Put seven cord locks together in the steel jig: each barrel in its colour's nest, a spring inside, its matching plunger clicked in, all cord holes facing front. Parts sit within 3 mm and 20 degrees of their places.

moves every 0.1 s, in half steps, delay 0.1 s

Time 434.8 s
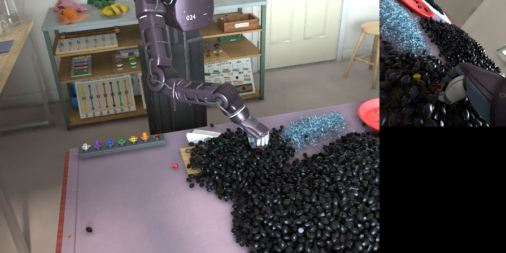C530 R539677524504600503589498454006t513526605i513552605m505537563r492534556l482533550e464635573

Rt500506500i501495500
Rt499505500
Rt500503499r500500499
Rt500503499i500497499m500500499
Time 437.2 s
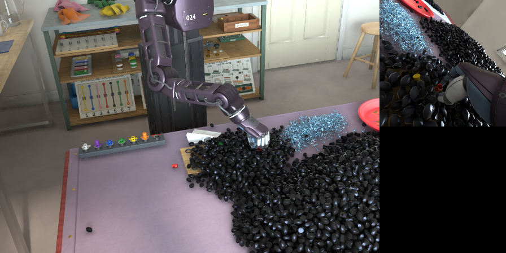C530 R539677524504600503589498454010t513524605i513555605m505537562r492534555l482533550e464635573

Ri499501501
hold
hold
Ri500501500
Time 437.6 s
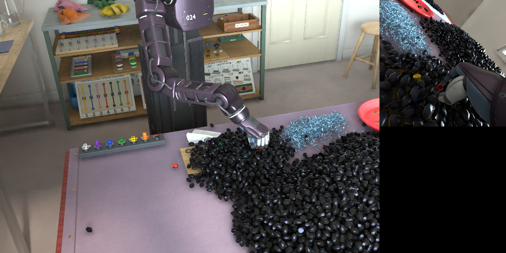C530 R539677524504600503589498454009t513524605i512554606m505537562r492534555l482533550e464635573

Ri500501500
hold
hold
hold
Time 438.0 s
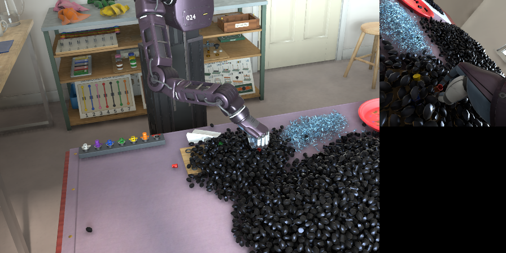C530 R539677524504600503589498454009t513524605i513554606m505537562r492534555l482533550e464635573

Ri499501500
hold
hold
hold
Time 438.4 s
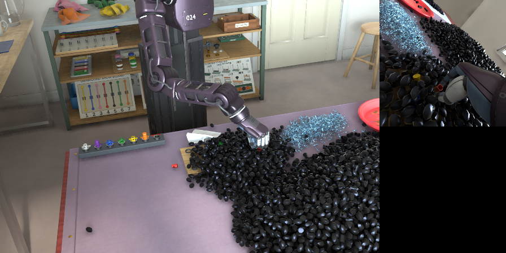C530 R539677524504600503589498454009t513524605i513554606m505537562r492534555l482533550e464635573

hold
hold
hold
hold
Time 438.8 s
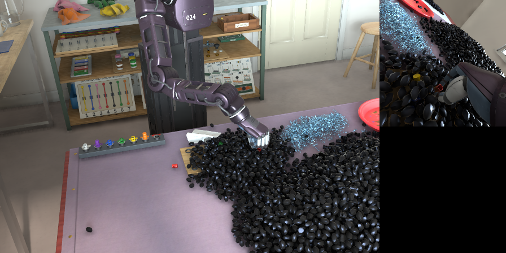C530 R539677524504600503589498454009t513524605i513554606m505537562r492534555l482533550e464635573

Ri500501500
Ri500501499
hold
Ri499502500
